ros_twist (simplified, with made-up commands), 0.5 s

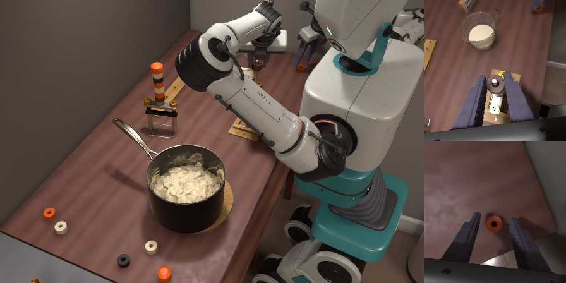R 346 -454 48, 29 -11 -95, -37 -93 0, 48. L 361 -95 233, 27 -49 -83, -88 -48 0, 28. Base. Camera -90 881 941, 38 -61 -69, -85 -53 0

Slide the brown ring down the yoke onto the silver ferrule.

right_twist: {linear: {x: 0.000, y: 0.000, z: -0.058}, angular: {x: 0.00, y: 0.00, z: 0.00}}
right_gripper: {position: 0.048}
left_twist: {linear: {x: 0.000, y: -0.001, z: -0.137}, angular: {x: 0.00, y: 0.00, z: 0.00}}
left_gripper: {position: 0.000}
cmd_vel: {linear: {x: 0.000, y: 0.000}, angular: {z: 0.000}}
